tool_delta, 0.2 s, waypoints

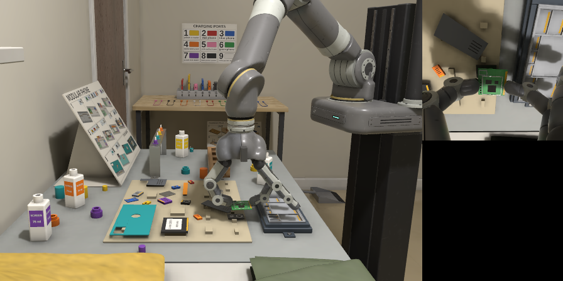R 76 364 925, 4 100 1, 100 -4 3, 37, tips 0 -32 158, 30 114 166, 0 28 161, -30 118 163. Camera 407, 0 23 97, 100 -2 0

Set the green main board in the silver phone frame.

R489556503498500500485t500501499i500505495m500497499r500502499
